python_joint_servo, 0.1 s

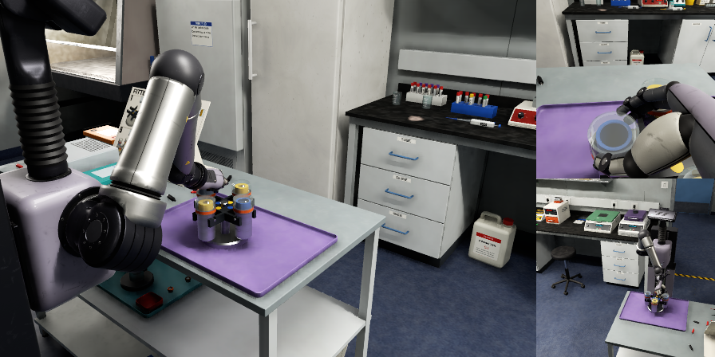R joints 147 -6 36 120 39 36 24, 498 106 140, 33 65 -69, 89 -46 -1, 45, tips 12 11 104, 20 68 105, 6 68 105, -8 36 47. Torso joints 695. Base. Camera -280 -741 627, 72 59 -38, 63 -77 0
arm.servo_j([2.558, -0.101, 0.625, 2.089, 0.683, 0.636, 0.422])
arm.gripper.move(0.045)
arm.move_thumb(0.012, 0.011, 0.104)
arm.move_index(0.020, 0.068, 0.105)
arm.move_middle(0.006, 0.068, 0.105)
arm.move_ring(-0.008, 0.036, 0.047)
torso.move(0.695)
base.move(0.000, 0.000, 0.000)

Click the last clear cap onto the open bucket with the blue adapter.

arm.servo_j([2.568, -0.101, 0.627, 2.088, 0.692, 0.628, 0.417])
arm.gripper.move(0.030)
arm.move_thumb(0.014, 0.026, 0.102)
arm.move_index(0.019, 0.061, 0.104)
arm.move_middle(0.005, 0.060, 0.103)
arm.move_ring(-0.008, 0.036, 0.048)
